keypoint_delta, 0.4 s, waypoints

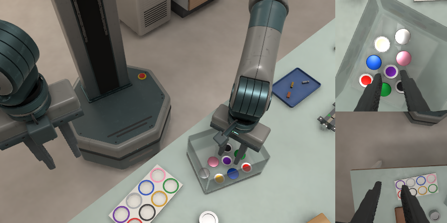R -201 519 261, 0 100 0, 87 0 49, 39. L 165 752 379, 0 100 0, -82 0 57, 37. Camera 783, -1 82 57, 100 1 0

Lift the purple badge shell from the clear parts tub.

R500500501500499499500500499 L500516500500500500500500500
